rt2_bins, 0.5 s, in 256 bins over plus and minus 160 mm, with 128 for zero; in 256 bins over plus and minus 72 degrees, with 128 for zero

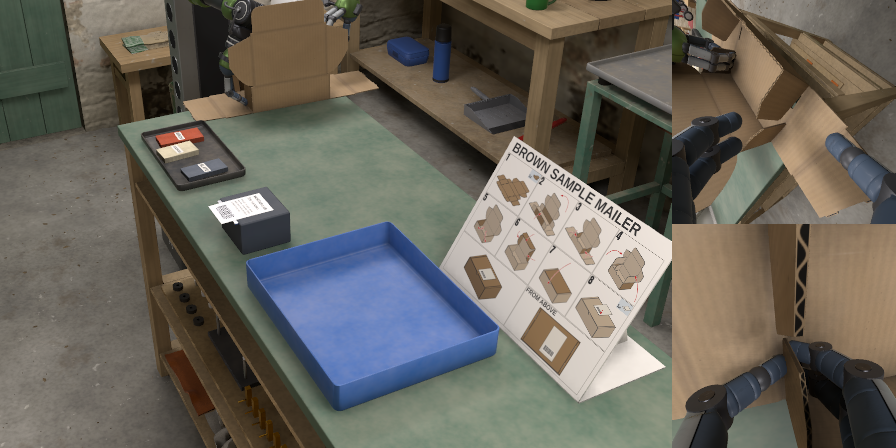R 564 -120 868, 7 17 -98, 2 98 17, 0, tips 0 -4 142, 12 10 145, -12 9 146. L 472 177 953, 33 -66 -68, -33 59 -74, 70, tips 0 44 145, 12 -43 147, -12 -43 147. Base. Camera 2642 -863 1878, -76 37 -54, 44 90 0

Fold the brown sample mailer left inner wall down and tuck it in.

0 128 128 128 128 128 128 255 128 128 128 128 128 128 128 128 128 110 189 52 114 130 150 111 128 128 128 128 128 128 128 128 128 128 128 128
